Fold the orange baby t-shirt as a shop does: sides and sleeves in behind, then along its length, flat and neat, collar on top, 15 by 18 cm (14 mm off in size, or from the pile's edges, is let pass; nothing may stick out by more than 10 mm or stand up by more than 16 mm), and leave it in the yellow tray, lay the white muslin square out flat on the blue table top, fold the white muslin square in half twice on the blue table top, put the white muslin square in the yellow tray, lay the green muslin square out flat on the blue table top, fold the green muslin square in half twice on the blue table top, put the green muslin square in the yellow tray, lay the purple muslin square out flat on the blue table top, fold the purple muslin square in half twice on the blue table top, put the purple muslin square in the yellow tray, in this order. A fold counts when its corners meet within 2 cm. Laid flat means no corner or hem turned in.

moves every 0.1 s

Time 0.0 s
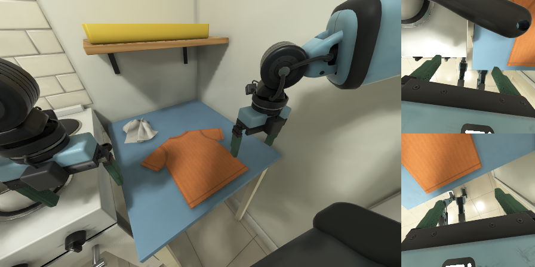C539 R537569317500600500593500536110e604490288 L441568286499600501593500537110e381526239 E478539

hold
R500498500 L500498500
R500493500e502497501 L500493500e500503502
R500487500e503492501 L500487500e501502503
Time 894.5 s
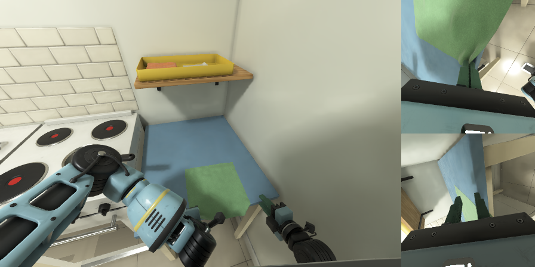C540 R564643314478543588511590459028e587619189 L492646299489582556520557420002e436569299 E497540

R499502489508500502503
R498503489509500502500
R497504490510500502504
R496506491510500503500
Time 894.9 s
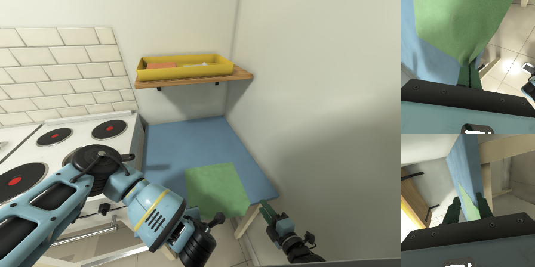C540 R562645309476528593507596473035e589615184 L492646299489582556520557420002e435570299 E497540

R495508492510500503505
R495511493511500503500
R495513494511500502504
R495513495509500502500
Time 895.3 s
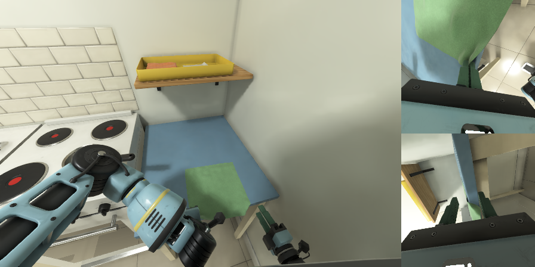C540 R560650306476513596503599488044e592614184 L492646299489582556520557420002e435569299 E497540

R495512497508500502500
R496512498507500502500
R496510499505500501500
R498505499
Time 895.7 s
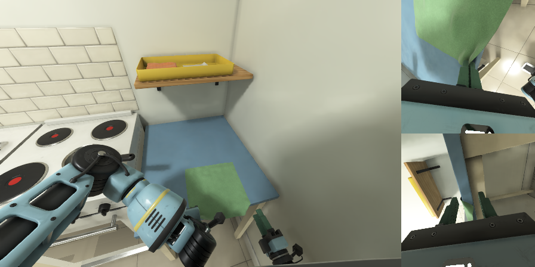C540 R559654306476504597501600496044e593615187 L492646299489582556520557420002e435569299 E497540

R499502499501500500503
R500500500
hold
hold
hold
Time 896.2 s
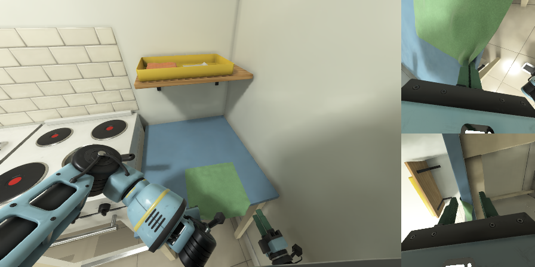C540 R559654306476503597501600497047e593616187 L492646299489582556520557420002e435569299 E497540

R496499497500500500506
R492497494500500500513
R488496492
R485495493
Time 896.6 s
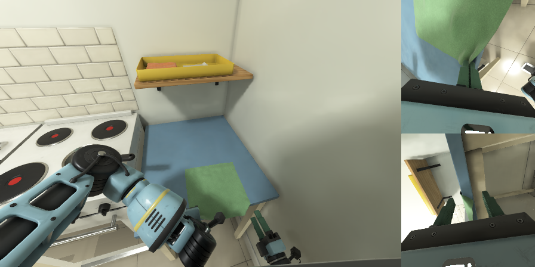C540 R556653303476503597501600497060e591615185 L492646299489582556520557420002e435570299 E497540

R481496494
R477497495
R476498497
R477499500501500501500
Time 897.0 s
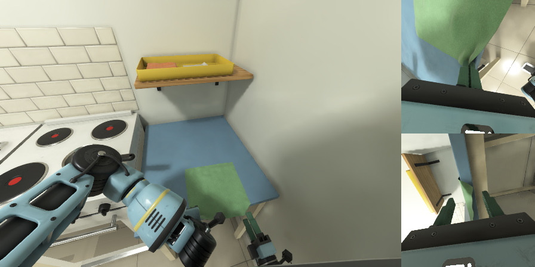C540 R547652301476503597501600497060e584616183 L492646299489582556520557420002e436570299 E497540

R481499504502500501500
R486500507502500500497
R490500510501499500497
R493500510
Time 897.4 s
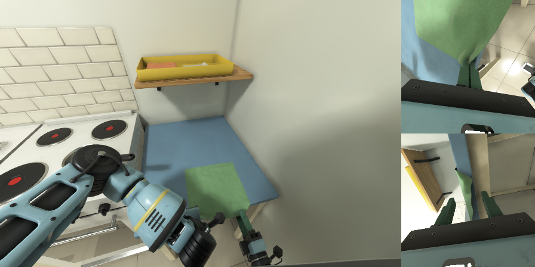C540 R540651305475501597500600500057e579619185 L492646299489582556520557420002e436569299 E497540

R496500507501500500500
R499500502
R500500500500500500500
hold
hold
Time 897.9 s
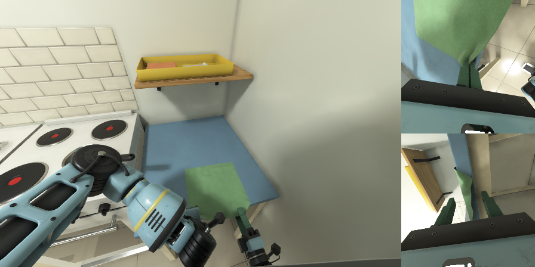C540 R539651306475500597500600500057e578620187 L492646299489582556520557420002e435570299 E497540

hold
R500500500500500500494
hold
hold
hold
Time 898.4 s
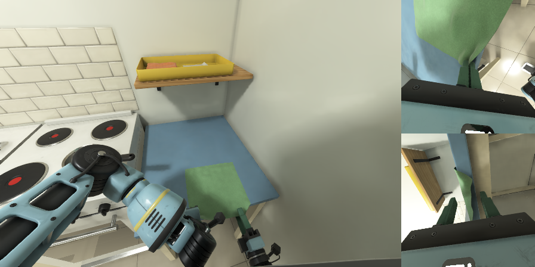C540 R539651306475500597500600500051e578620187 L492646299489582556520557420002e435570299 E497540

R500499500500500500489
R500498500
R500498500500500500487
R501497499
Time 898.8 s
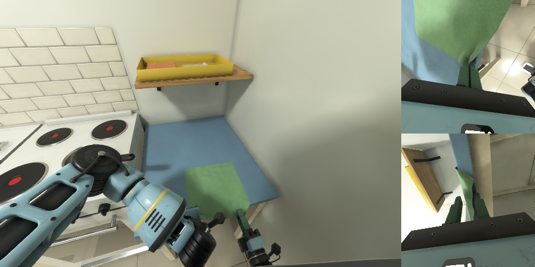C540 R539651306475500597500600500027e578620186 L492646299489582556520557420002e435569299 E497540

R501496499500500500489
R500495498
R500495499500500500494
R500497500
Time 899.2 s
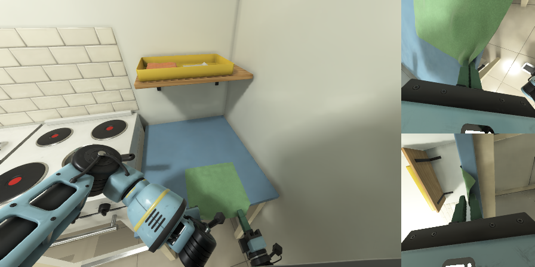C540 R540649305475500597500600500009e578619185 L492646299489582556520557420002e435570299 E497540

R500498500
hold
R500500500
hold
R500500500500500500503
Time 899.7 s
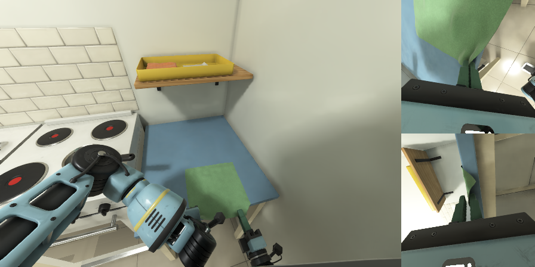C540 R539648305475500597500600500009e578619185 L492646299489582556520557420002e435570299 E497540

R500499500500500500503
R500499500500500500496
hold
hold
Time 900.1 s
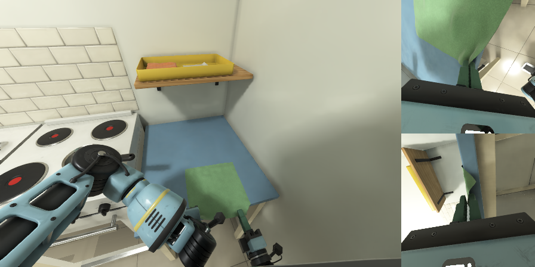C540 R539648305475500597500600500007e578619185 L492646299489582556520557420002e435569299 E497540

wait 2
R502500501
R504500502
R505500503
R506500503
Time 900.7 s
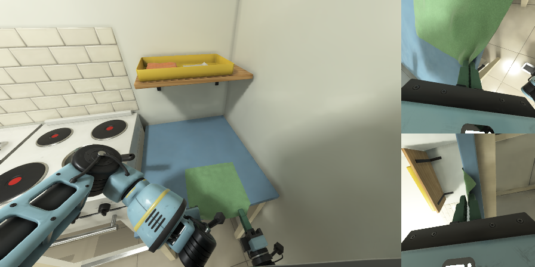C540 R541648306475500597500600500007e579619185 L492646299489582556520557420002e435570299 E497540

R508500504
R509500504
R510500503
R510500502
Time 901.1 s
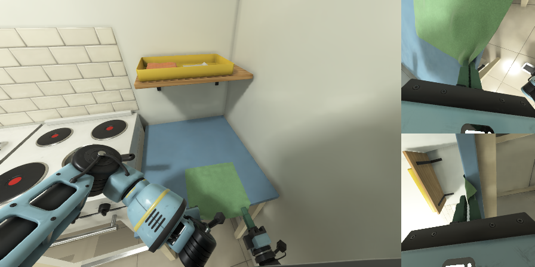C540 R544648307475500597500600500007e582619187 L492646299489582556520557420002e435569299 E497540

R510500502
R510500503
R509501503
R508500502
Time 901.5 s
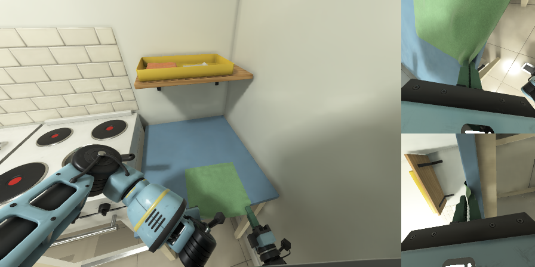C540 R548648309475500597500600500007e585618188 L492646299489582556520557420002e435569299 E497540

R506500501
R505500501
hold
hold
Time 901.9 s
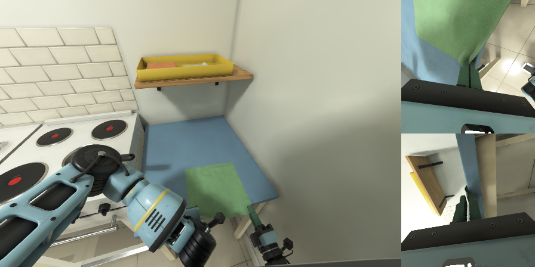C540 R551648309475500597500600500007e587618188 L492646299489582556520557420002e435570299 E497540

hold
R500500500500500500495 L500500500501500500500
L500499499503500500500
L501499498504500501500
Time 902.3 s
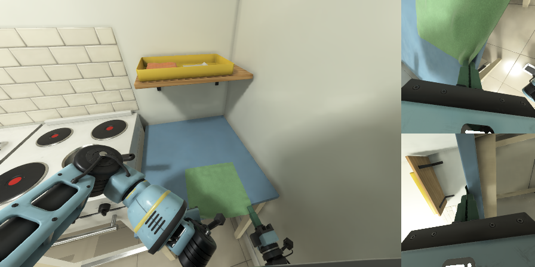C540 R551648309475500597500600500002e587618188 L492646299489581558520559422002e436570299 E497540

L501500498504500501500
L500501498505500501500
R500501500 L500500497505500501500
L501500497505500502500
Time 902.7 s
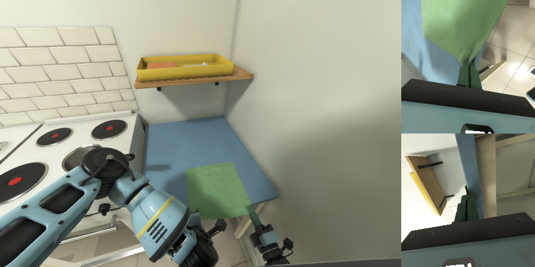C540 R551648309475500597500600500002e587618188 L492646298488576564519565426002e439572299 E497540

R500500500 L501500497506500502500
L501501497506500501500e512503499
L500502497505500501500
L500502497504500501500
